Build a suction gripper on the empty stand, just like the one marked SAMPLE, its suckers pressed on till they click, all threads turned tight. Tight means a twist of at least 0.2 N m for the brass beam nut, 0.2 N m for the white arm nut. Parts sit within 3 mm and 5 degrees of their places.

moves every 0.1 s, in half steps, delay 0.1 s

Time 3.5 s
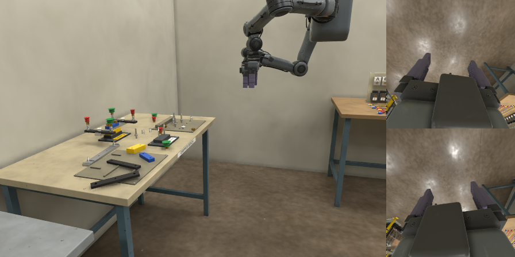C516 R588567735500600500532500595094e674540739 L580554642500600500533500595094e591459576

hold
B501502498
B505508492
B511515484
B517523476
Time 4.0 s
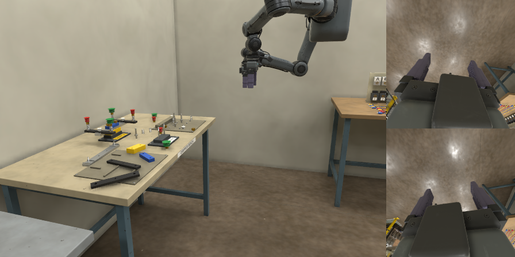C516 R586567735500600500535500594094e672540737 L576554643500600500535500594094e585459576

B521530469
B526536462
B530541457
B534546452
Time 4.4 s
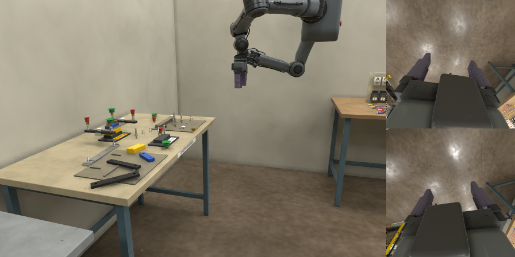C516 R577567736500600500545500589094e663540728 L557554645500600500545500589094e558459578

B537549448
B539552444
B540553442
B541554442
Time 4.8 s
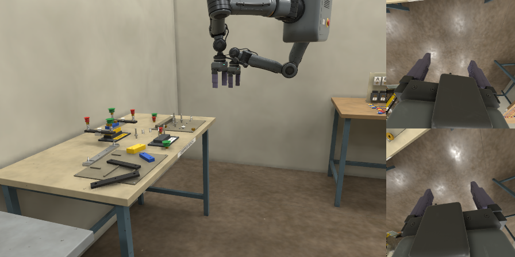C516 R564567739499600500559500580094e648540717 L529554653500600500560500580094e519459586

B541554442
B540553443
B538551446
B535548450
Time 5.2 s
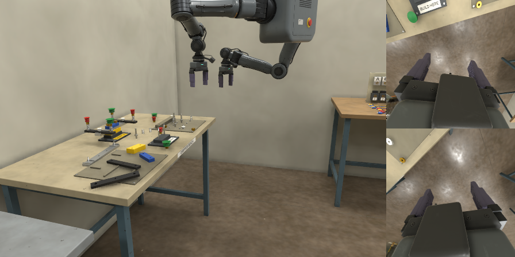C516 R552567745500600500572500569094e630540708 L502554666500600500573500569094e480459602

B532543454
B528538459
B524533465
B519527472
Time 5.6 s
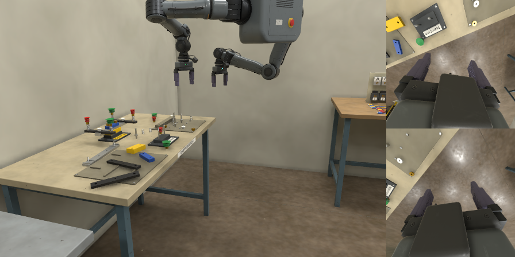C516 R543567750500600500581500559094e616540704 L483554678500600500581500559094e454459617

B513519480
B508511487
hold
hold
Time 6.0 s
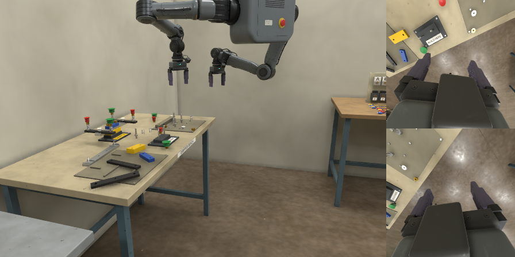C516 R540567752500600500583500555094e611540703 L478554683500600500583500555094e446459623

hold
hold
hold
hold
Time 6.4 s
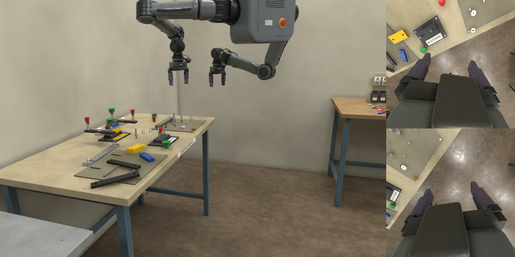C516 R541567752500600500583500556094e612540703 L478554683500600500583500555094e446459623

L494506494500502500472
L487514487500506500500
L476530472498514499500
L463544458498520499500
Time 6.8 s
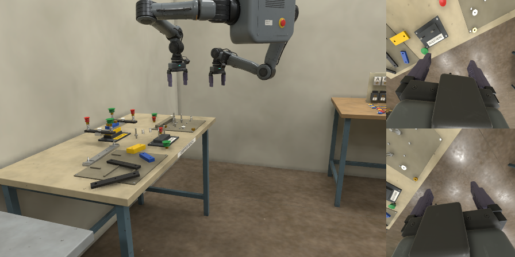C516 R541567752500600500583500556094e612540703 L475558680500600499586500551077e446460620

L452556446497524501500
L445564439497528501500
L443566438498530499500
L443566438498530499500
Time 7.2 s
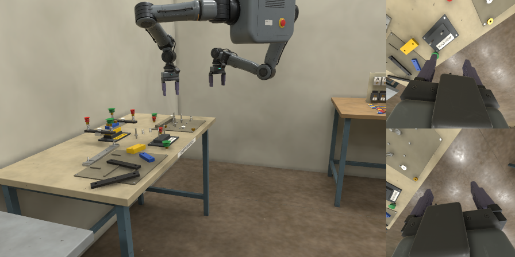C516 R541567752500600500583500556094e612540703 L464571667501600497595500532066e447465608

L442566435497530501500e507508464
L441566437499530502500
L440564438499530502500
L444566436497532501500e508524477
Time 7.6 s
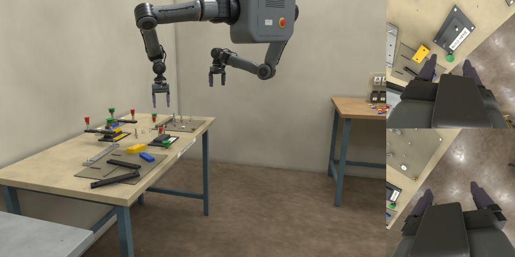C516 R541567752500600500583500556094e612540703 L450586653500600496600501510066e449467601

L444566436497532501500e507522483
L443566438498530499500e504522493
L442564439498530499500e505526496
L443564438497530501500e503526507
